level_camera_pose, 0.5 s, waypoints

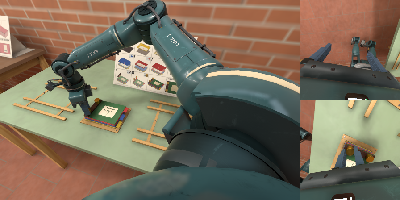R -270 410 379, 0 100 0, -34 0 94, 24. L -390 144 -149, 0 100 0, 59 0 81, 110. Base. Head -54 43. Camera 465, 0 68 73, 100 0 0
R432602345500600500466500594024 L403536213500600500559500581110 B500500500 E500500

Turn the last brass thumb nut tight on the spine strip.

R432603345500600500465500594040 L402536213
